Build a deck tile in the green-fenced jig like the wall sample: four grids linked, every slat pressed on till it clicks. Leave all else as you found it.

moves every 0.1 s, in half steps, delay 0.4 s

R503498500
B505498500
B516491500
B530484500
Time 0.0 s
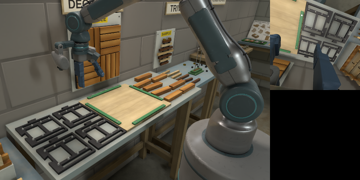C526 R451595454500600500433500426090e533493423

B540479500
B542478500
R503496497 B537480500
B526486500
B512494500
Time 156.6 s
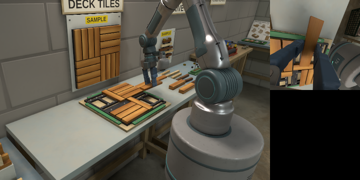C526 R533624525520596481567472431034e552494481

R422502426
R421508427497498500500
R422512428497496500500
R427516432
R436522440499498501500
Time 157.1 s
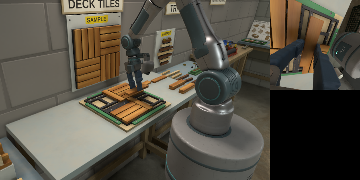C526 R511623506522596481569471434034e542492471

R454530458499498501500
R474532478
R490520490499500501500
hold
hold
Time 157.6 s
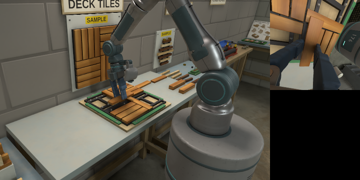C526 R492627488524595481571469436034e529495464

hold
hold
hold
R504498502
hold
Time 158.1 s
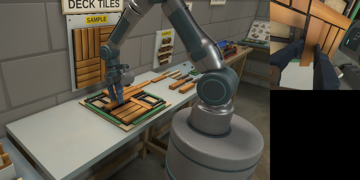C526 R489631486523595480571469436034e525498464

hold
hold
R501508499
R500518500499500501500
R500520500
R503516500
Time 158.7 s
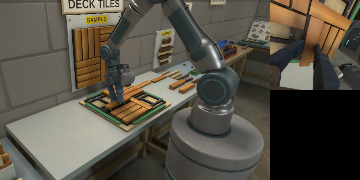C526 R490631487523595480571469436034e526498464

R504512499
R501506499500500500510
R501502499500500500507
hold
hold
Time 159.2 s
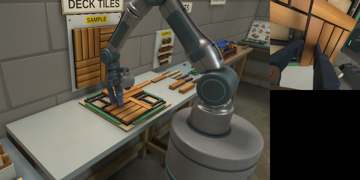C526 R490636487523595479571469437034e524500466

R500500500500498500500
R501490499505498506500
R500482500514500515500
R487482512518500522500
R475490526520500525500
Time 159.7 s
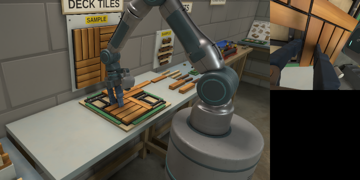C526 R490636487522595480571470437041e523501466

R479502522516500518500
R494510505509500510500
R501518499505500506500
R502524499
R503532500
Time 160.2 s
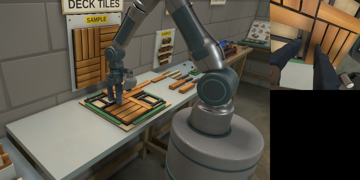C526 R486634490507600493574491434041e529495462

R503540500
R503544500
hold
hold
R504504502
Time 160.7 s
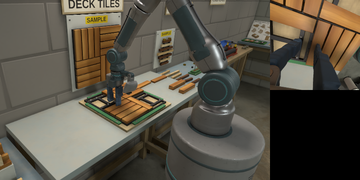C526 R486636490503600497575496434041e528495462

R508470509499500498500
R522450537499500498500
R538446565497500497500
R546462582496498496500
R546476588496498496500
R545484588498500494500
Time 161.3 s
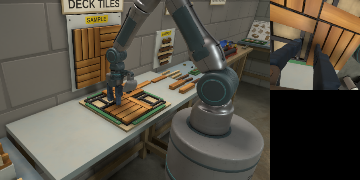C526 R486634492504600496575494434041e530494461

R548488588498500494500
R548492588496498493500
R547496589496498493500
R545498588498498494500
R546498587498500494500
